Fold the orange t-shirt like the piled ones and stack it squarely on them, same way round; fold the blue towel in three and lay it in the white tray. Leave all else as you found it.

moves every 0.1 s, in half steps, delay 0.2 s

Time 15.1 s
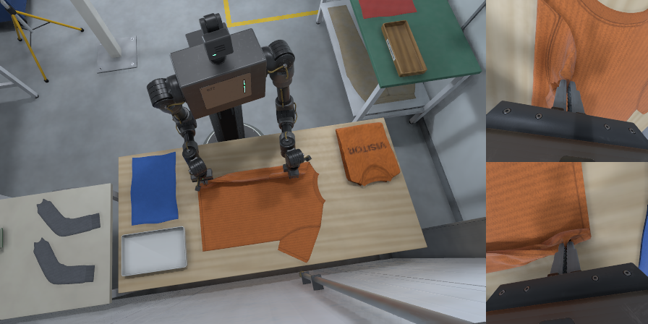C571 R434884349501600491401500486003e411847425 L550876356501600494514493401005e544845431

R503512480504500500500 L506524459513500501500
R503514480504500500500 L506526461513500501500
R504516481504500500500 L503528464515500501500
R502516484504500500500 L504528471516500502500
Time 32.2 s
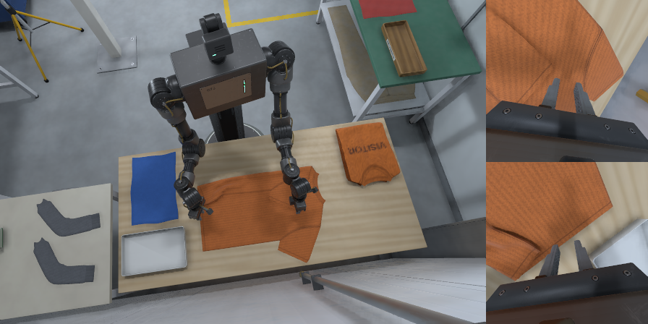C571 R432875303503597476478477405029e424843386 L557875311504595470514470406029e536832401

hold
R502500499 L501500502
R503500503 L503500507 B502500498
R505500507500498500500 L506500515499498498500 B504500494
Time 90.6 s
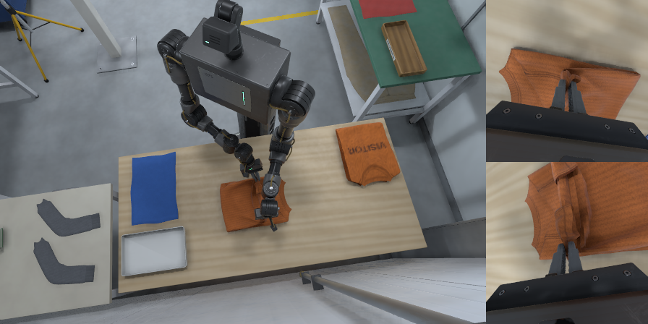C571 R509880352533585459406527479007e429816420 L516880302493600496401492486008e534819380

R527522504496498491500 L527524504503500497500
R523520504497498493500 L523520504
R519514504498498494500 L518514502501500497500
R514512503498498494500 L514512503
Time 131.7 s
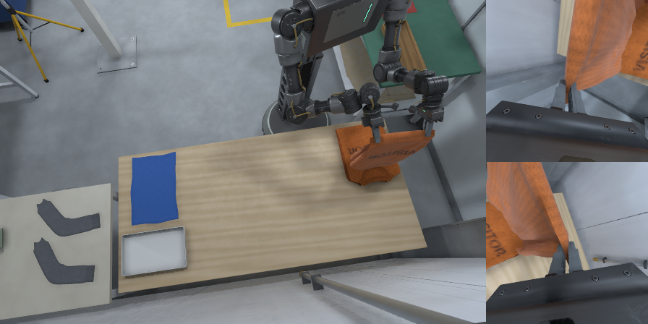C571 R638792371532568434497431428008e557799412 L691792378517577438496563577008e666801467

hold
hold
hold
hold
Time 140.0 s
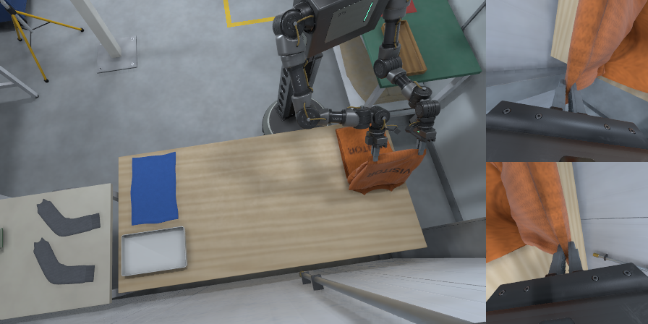C571 R644828362509570429510428431008e561789401 L696828370509573432490569572008e668808479

R493534543 L493534543e486524546
R491536544 L491536544e484522547
R491534544 L491536544497498499500e484522547
R490534542499500498500 L491534544
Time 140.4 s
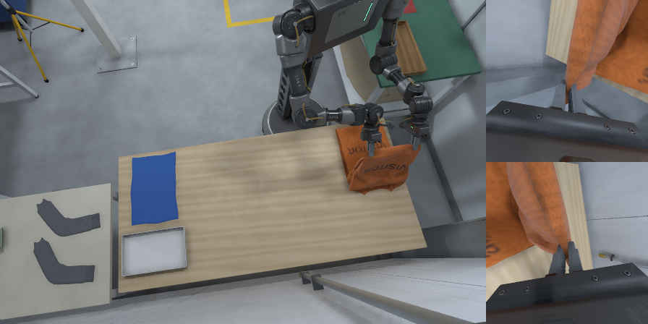C571 R642835371512570429508428431008e559791402 L695835378510572432491569572008e665812488

R491534544 L491534544
R492534541498500501500 L493534543498500501500
R493534543499500503500 L492534541
R494532539 L494532539498500501500
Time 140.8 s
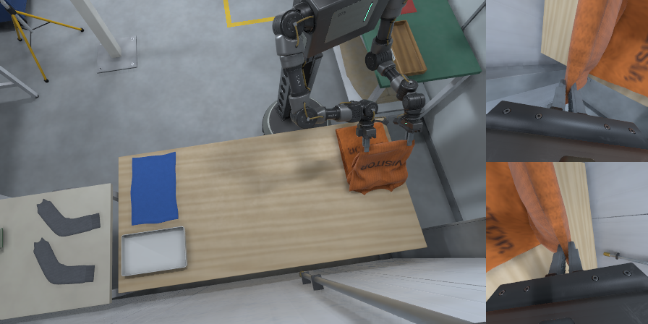C571 R641842379512569429508428431008e559791403 L693842387511571431491570571008e663816498

R493526533499500503500 L495526532
R495520526 L495522526498500501500
R496514519501500502500 L496512517
R498510511 L498508511
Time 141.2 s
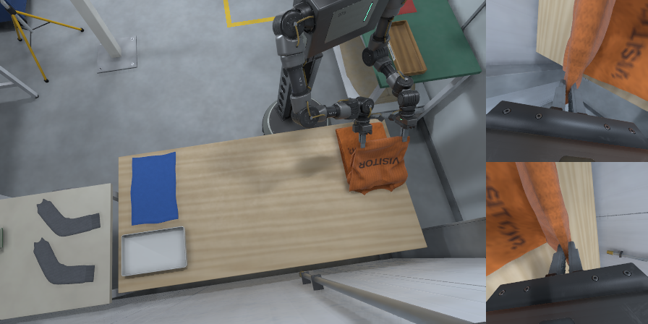C571 R639847386511568428509427432008e561792404 L692848394511571430491571570008e661818505

L500504504
hold
hold
hold
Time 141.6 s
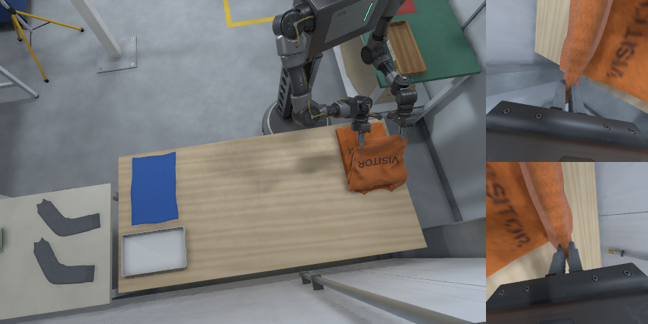C571 R639849388511569428509427432008e561792405 L692849396510570430491571570008e661818507

hold
R500502504 L500502504e490500502
R497506510 L499506509498500501500
R496512519499500503500 L496512517
R495518526 L495518526498500501500
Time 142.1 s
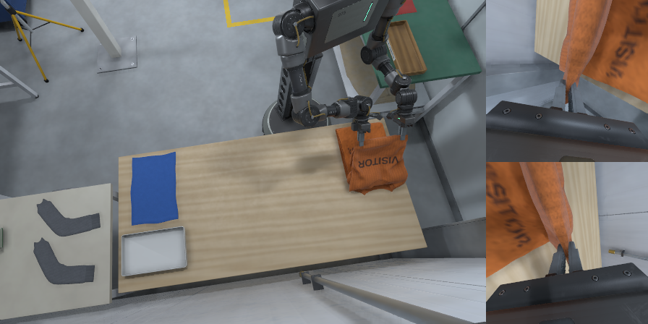C571 R639850389511569428509428432008e561792405 L692850396510570429490571569008e660818507

R495524532499500503500 L493524533
R493528537499502503500 L493528537498500501500
R494530539 L494528539
R494530539 L494532541498500501500
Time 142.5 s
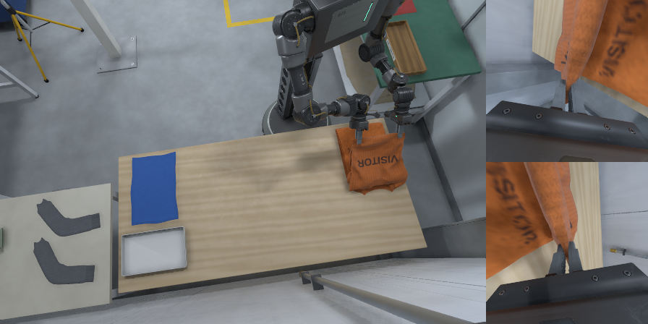C571 R638854395509568428510427432008e563794407 L690854402510569429490572569008e658819513

R492530540 L494532541
R492532541501500502500 L492532540498500501500
R492532541 L492532540e484500536
R492532541 L492532540
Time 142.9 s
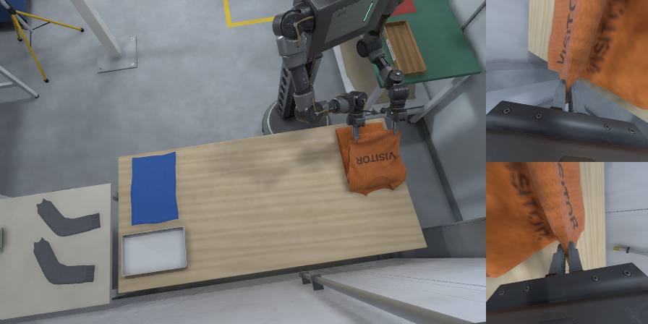C571 R636860403509568427510427432008e566796411 L689861410510569428490573568008e657820522

R492530540 L492530540
R492532540 L494532541
R494532539 L494532539
R494532539502498499500 L494532539
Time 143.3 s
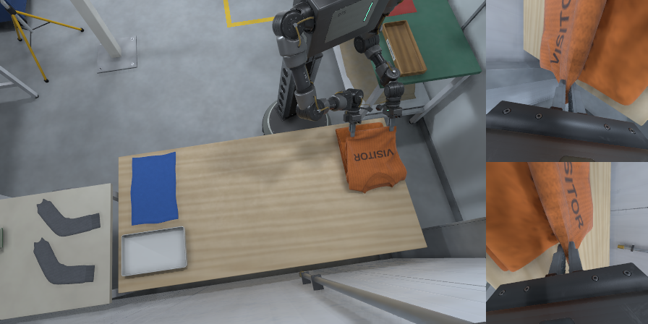C571 R635867411508568428510427432008e568798415 L688867418510569428490573568008e654819529

R494528534 L493528537
R494524530501500497500 L494524530
R496518523 L495518521
R497510514 L497512514502500499500
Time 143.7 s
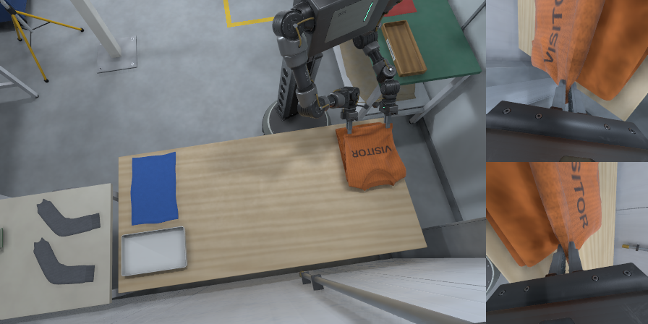C571 R634873417509569428510427432008e570800419 L686873425510568428490573568008e653819535

R498506507
hold
hold
hold
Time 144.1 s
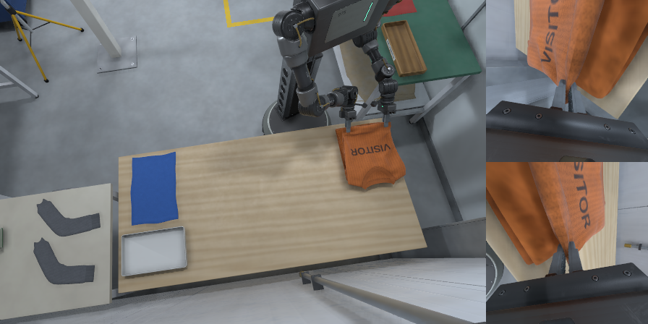C571 R634874419509569428509427432008e571801421 L686874427510569428491572568008e653819536

hold
R498502505 L500502504
R497506510500498500500 L498508511
R498512516 L496514519
R497516520 L495516521
R495518526501500497500 L496518523e488498513
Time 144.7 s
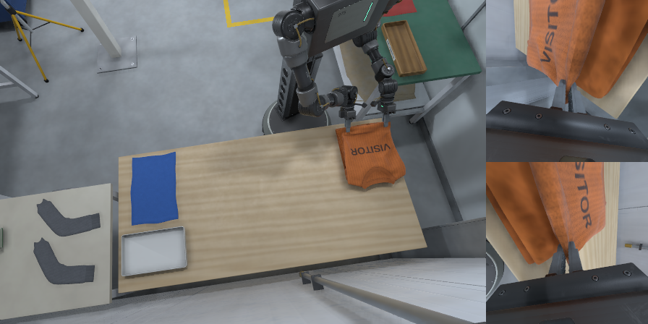C571 R633875420510569428510427432008e571801421 L686875428510569428491572568008e653819537

R494520524 L496518523
R496520523 L496520523
R495520521 L495520521
R498516518 L498518518
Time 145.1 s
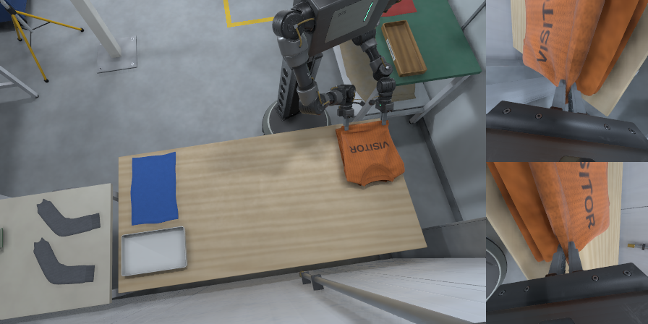C571 R632879425511569428509428432008e572802425 L685879432510569428490572568008e651818540

R499514513 L498514511
hold
R498504501 L499504503
hold
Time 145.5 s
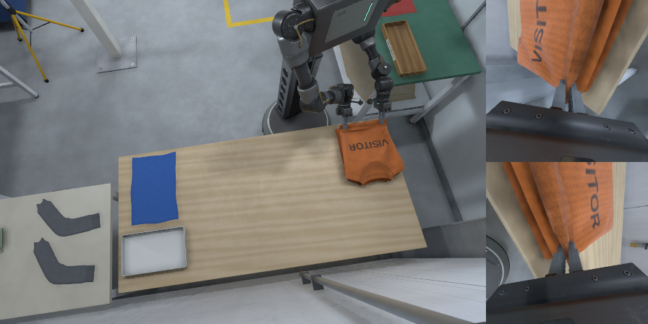C571 R632882428511569428509427432008e573803428 L685882435510569428491572568008e651818541

hold
hold
hold
hold
R500498500500500500516 L499498498502500499517
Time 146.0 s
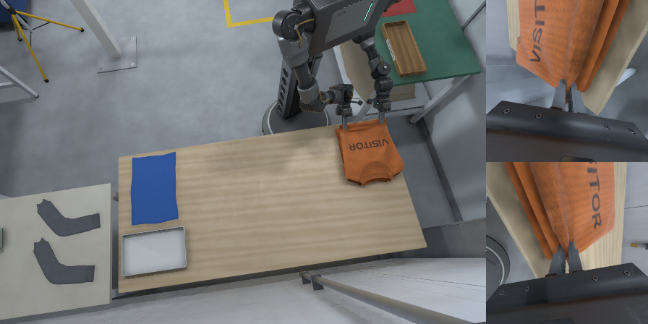C571 R632882428511569428509428432008e573803427 L685882435510569428491572568008e651818541

hold
R499498498
R500498500 L500498500
R498496507 L499496509
R498494518 L498492518
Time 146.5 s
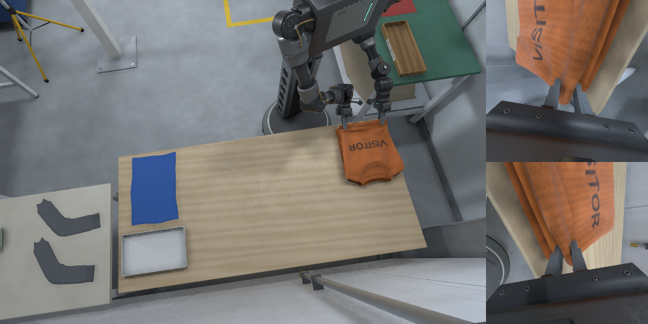C571 R632882428511569428509428432024e573803427 L685882435510570429491572569025e651818541

R496492527 L496490527
R496488534 L495488532
R495482538 L495482536
R495472538 L495474538
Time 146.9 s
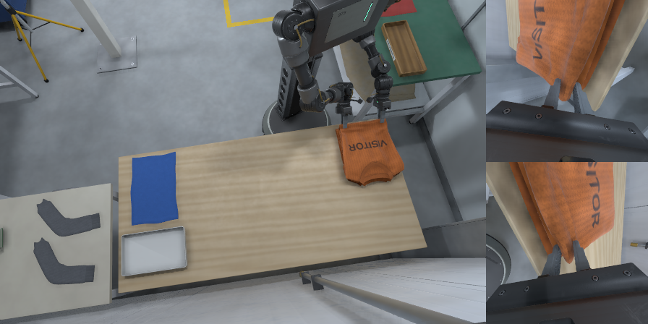C571 R631881431511569428509428432024e573804428 L684881439510570429491572569025e650817546

R495458532 L495458532
R496446523 L498446522
R498434507500500500500 L500434506e495494519
R501428491 L501428491
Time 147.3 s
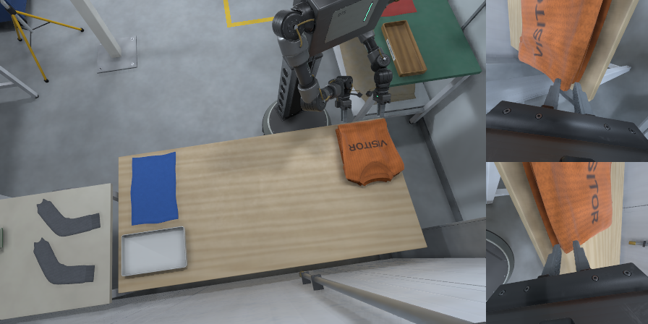C571 R631874438511569429509428431024e574803428 L683874446510570429491572569025e649815554

R504424473 L503424473
R505426457 L506426459
R507432446 L508432448
R507442440 L508442441
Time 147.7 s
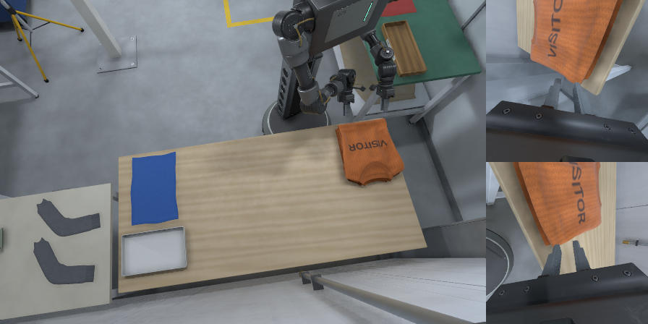C571 R631860436511569429509428431024e572800420 L684860443510570429491572569025e651815552

R508456443 L506454444
R505470453 L506470455
R504484473 L503484473
R503492490 L501494491
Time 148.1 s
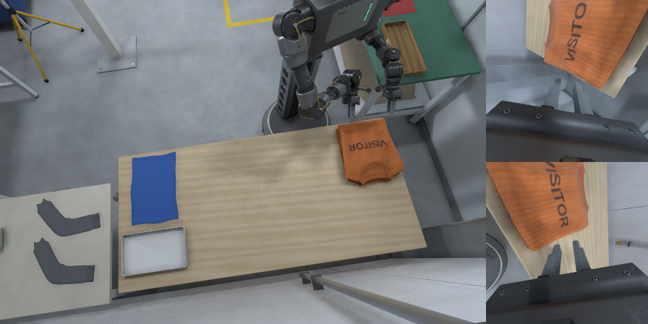C571 R632849425511569429509428431024e569797413 L685849433510570429491572569025e656818543

hold
hold
hold
hold
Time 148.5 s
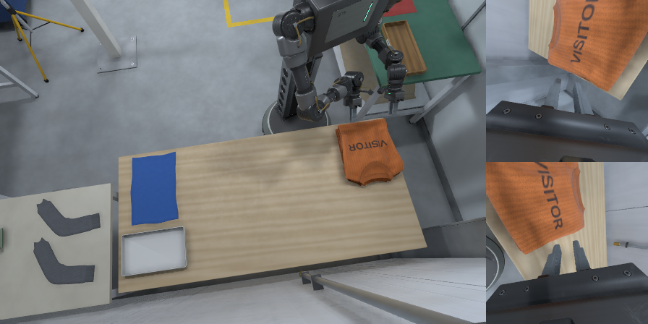C571 R633848423511569429509428431024e568796413 L685848430510570429491572569025e656818541

R499500498
R499502498 L499500498
hold
hold
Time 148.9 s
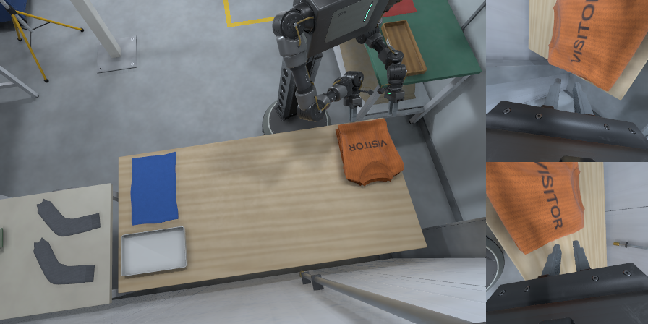C571 R633848423511569429509428431024e568796412 L685848430510570429491572569025e656818541

hold
R496500495503498501500 L495502498500498500500e483500496
R494500490503496501503 L490502497503496501500e475502490
R490500480505492502500 L482502492506492504500
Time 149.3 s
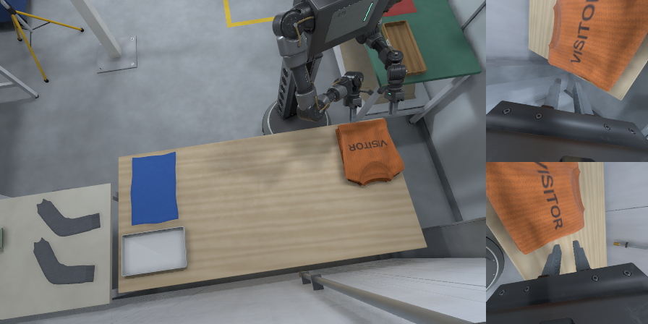C571 R633848423511569429509428431024e568796412 L685848430510569429491572569025e655818541

R487500471510490505505 L475500486510488505504
R482502464513486506500 L468500482512484504500
R477504457516482507500 L462500480515484505506
R476502455516482507500 L458500480516482507500
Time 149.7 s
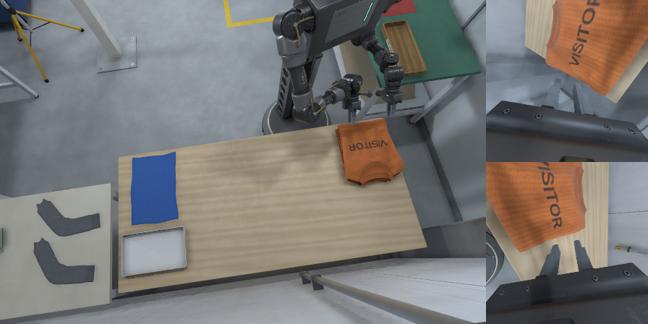C571 R630848418513574434516433428029e560797409 L681849428513574434483568572029e647819536

R479502457516482507504 L458500480516482507500e541506456
R482502458516482507500 L459502482516482509500e595506446
R482502460514484508500 L462504485516484509505e634500421
R482500458513484506500 L462504485516484507500e653486390
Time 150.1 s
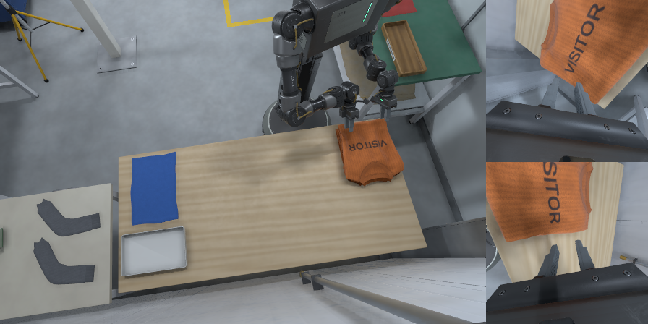C571 R626849409517582445529442423033e544801411 L672848423516581443472559576031e652820528

R482500460513484506500 L462506485517484506500e653466364
R480500458513482506505 L464504484517484506500e641442349
R479500457513482506500 L466504485517482506500e611434359
R478500453514482508500 L468504484518480508504e566444387
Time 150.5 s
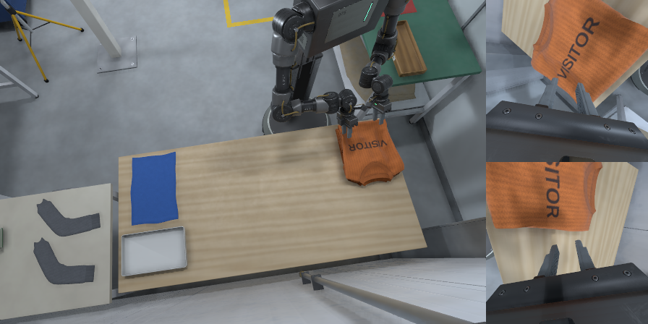C571 R622849401519587455540452422038e534810425 L664849420518587453461550577036e680814504

R478500455514482508500 L466502483518480508500e520462417
R476500455514482509504 L459498482518480508500e485480439
R476500454514482509500 L457498482518482508500e468490455
R476502455514482508500 L455500483518482508504e457498465
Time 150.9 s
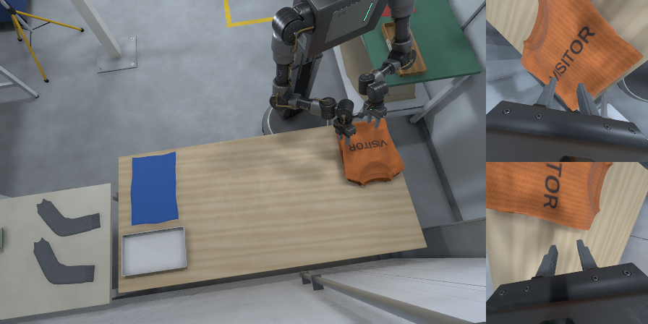C571 R617849392519593467552462423042e540817445 L657850417519592466448539576040e687806486

R480502460514484508500 L461500483516484507500e456502474
R486500469511488506500 L469500486511486506500e461504483
R492498479508492503500 L479500491508492505500e472504489
R496498489505494502503 L488500496505496502500
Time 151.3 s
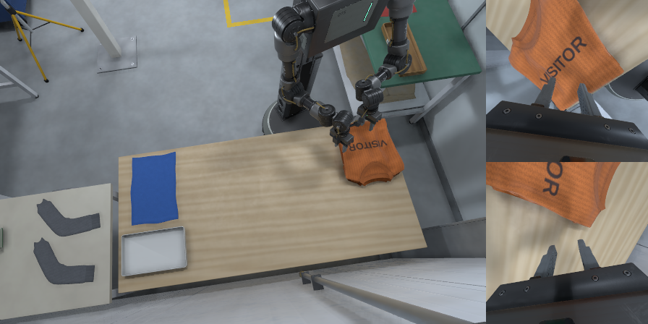C571 R613850384518596478562472426042e553817451 L649850413518596478438528573044e679806480

L495498498503498501500
hold
hold
hold
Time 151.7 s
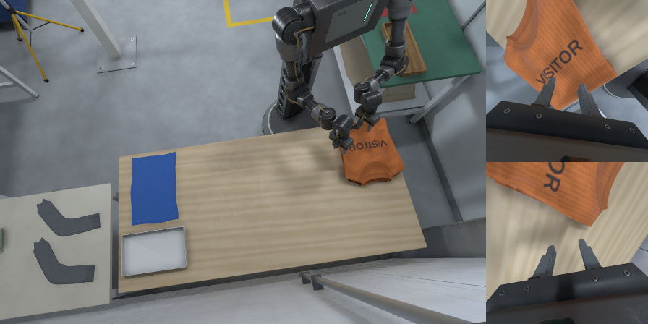C571 R612850382517597481564474427045e556817451 L647850413517597481436526573044e677806479

hold
hold
hold
hold
R500498500
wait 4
B500500497
B500500491
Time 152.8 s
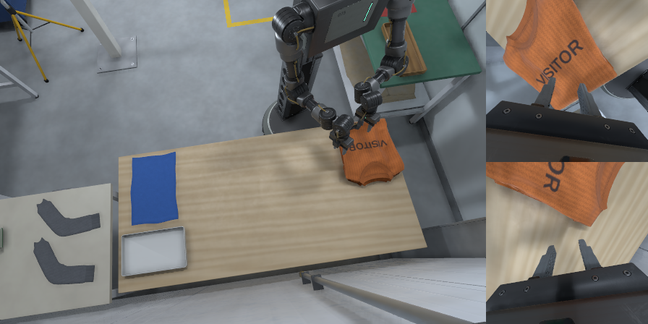C571 R612850382517597481564474427045e556817451 L647850413517597481436526573044e677806479

B500500484
B500500478
L497500499 B500500472
R498500501 B500500467
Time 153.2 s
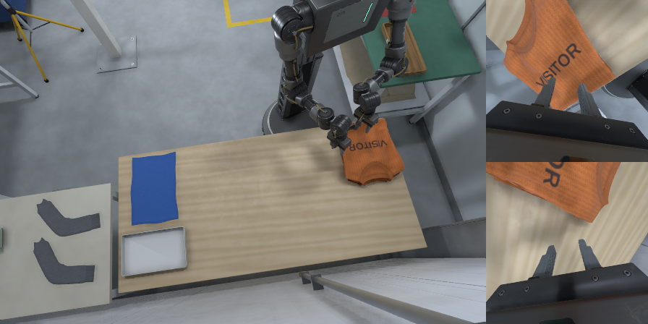C571 R607850381516597480561474425045e554817452 L643850411516597480439526575044e676806475

R498500501 B500500461
L498500501 B500500457
B500500451
R498500501500502500500 B500500446
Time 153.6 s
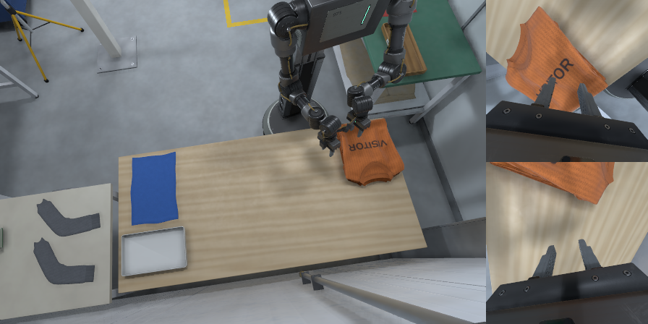C571 R592850380514597479552474418045e547817457 L631850405514597478448526582044e671806466

B500500442
B500500438
B500500433
B500500430
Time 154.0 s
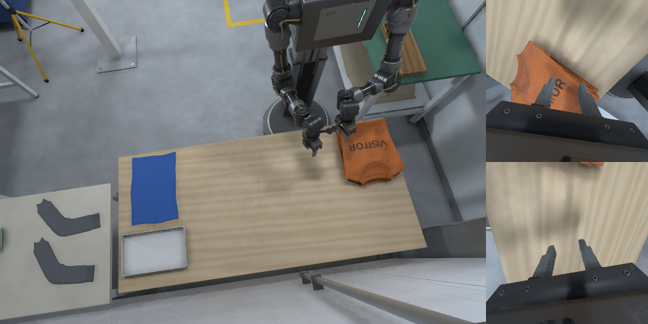C571 R569850382510597476536474410045e538817465 L612850399510597476463526589044e662806452

L498500501 B500500426
B500500424
B500500421
L500498500 B500500419
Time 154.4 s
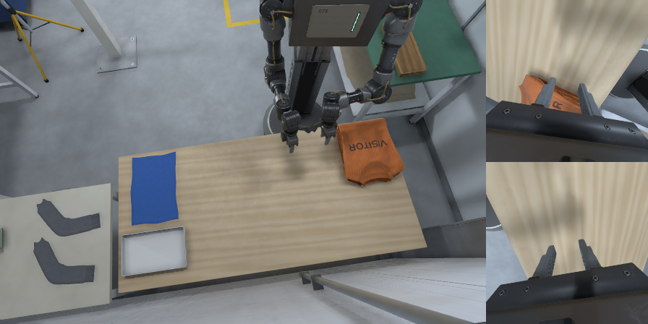C571 R541850389505597475516474405045e529817477 L587850397504597475484526595044e647806438

R498498501 B500500417
B500500416
B500500414
B500500414
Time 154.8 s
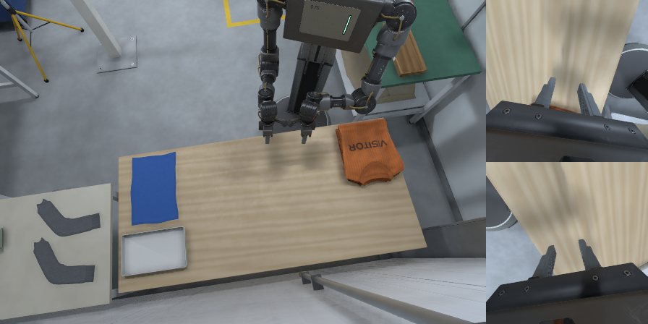C571 R512849405498597475492474404045e523817493 L559850401498597475508526596044e627806426

B500500413
B500500413
B500500413
B500500416
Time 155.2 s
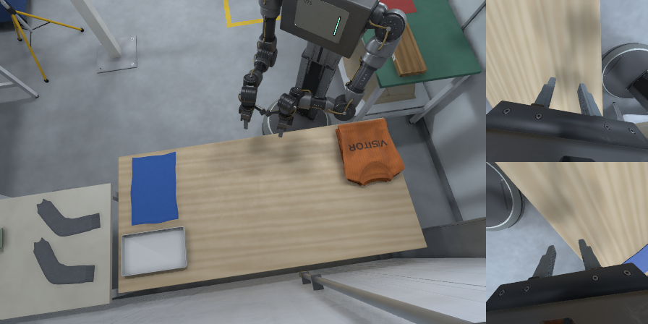C571 R487849428492597476467474409045e520817510 L531850412492597476532525591044e603806419

B500500418
B500500418
B500500420
B500500424
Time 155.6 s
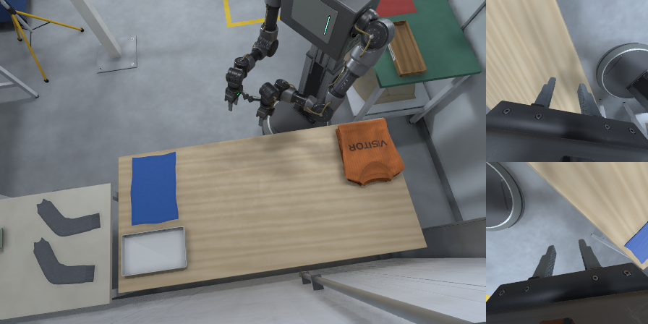C571 R470849456486597479446474420045e522817527 L509850429486597479554525580044e580806418

B500500427
R502500499 B500500430
B500500434
B500500438
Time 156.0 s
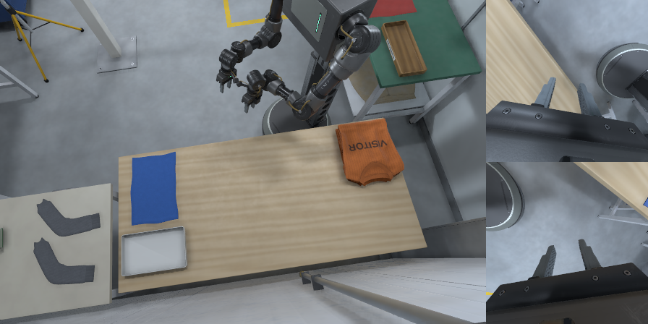C571 R461849483482597482429474434045e527817542 L493850449482597482570526567044e560806422

B500500443
B500500447
B500500452
R499500498 L502500499 B500500458
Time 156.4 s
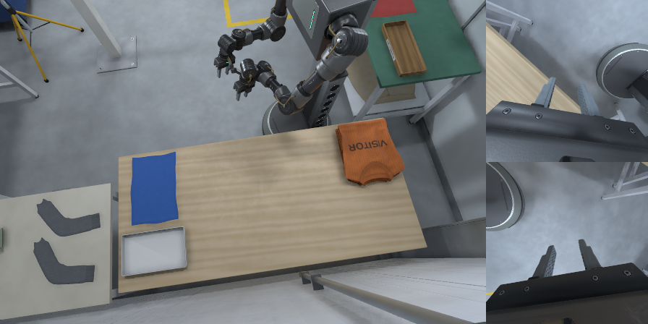C571 R458850506479597486419474447045e534817552 L483850467479597486581526553044e544806429

B500500463
L501500497 B500500468
B500500473
B500500479
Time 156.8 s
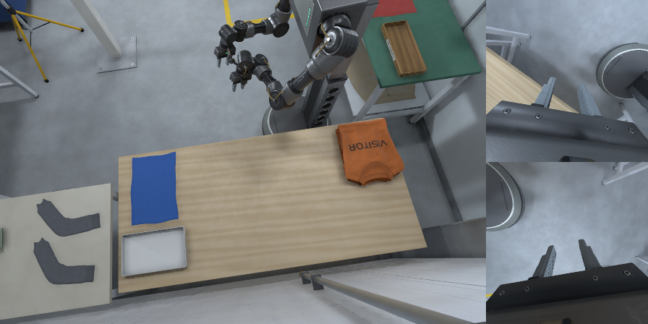C571 R458850521477597488413474457045e539817558 L479850479477597488586526543044e535806434

B500500486
R501500497 L501500497 B500500492
B501500497
B505500500
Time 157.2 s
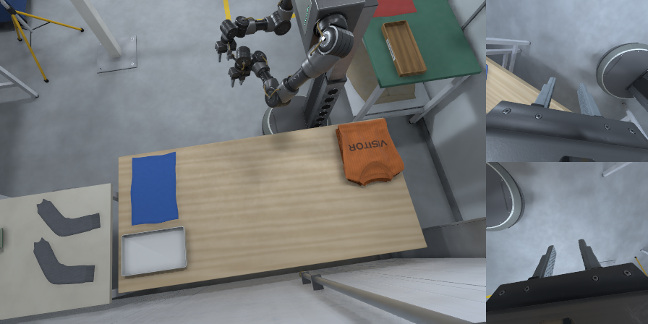C571 R459850527477597489411474461045e541817560 L478850484477597489588526539044e532806436

B512500500
R497500499500498500500 B519500500
B526500500
R496502500500500500500 B534500501
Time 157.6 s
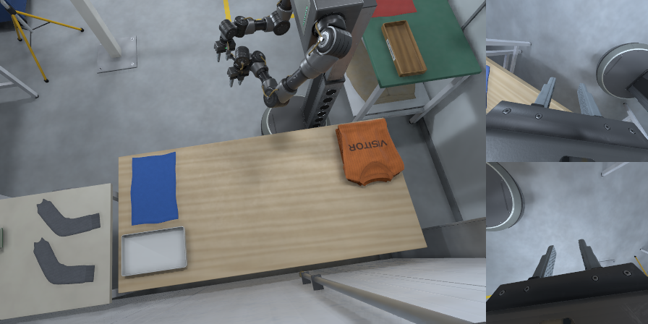C571 R455849526476597489412474461045e536817560 L474849484476597490588526539044e527806436

B541500501
B547500500
B553500500
B557500500
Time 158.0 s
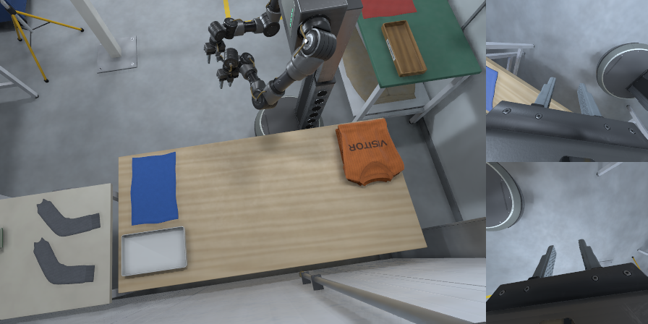C571 R438849524476597489412474461045e519817557 L457849481476597489588526539044e510806433

B562500500
B565500499
B568500500
B570500500
